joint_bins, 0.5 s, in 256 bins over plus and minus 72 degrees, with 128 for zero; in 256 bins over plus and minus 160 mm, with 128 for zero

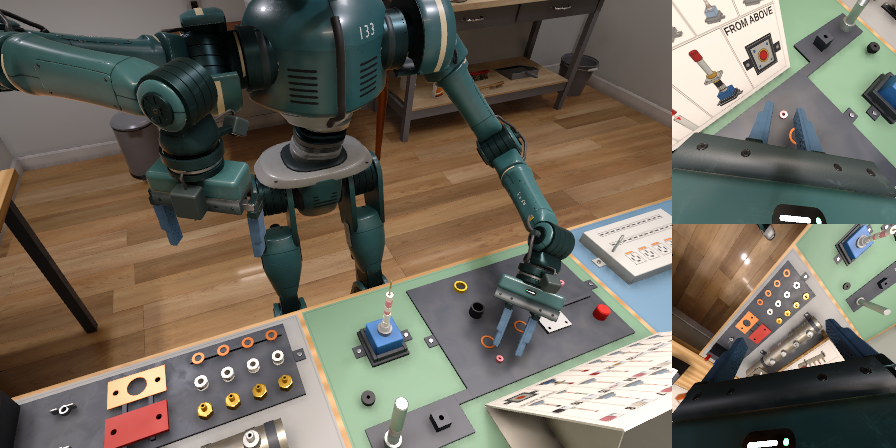R joints 130 59 -119 114 -70 89 -100, 399 -273 1142, 0 -1 -100, 50 86 -1, 110. L joints 24 34 -30 83 -112 52 -41, 551 189 851, 45 -55 -71, -78 -62 -1, 30. Torso joints 472. Base. Camera 829 -256 1539, -69 25 -68, 34 94 0

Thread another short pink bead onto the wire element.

128 128 128 128 128 128 128 255 129 124 126 120 128 124 123 50 128 128 128 128
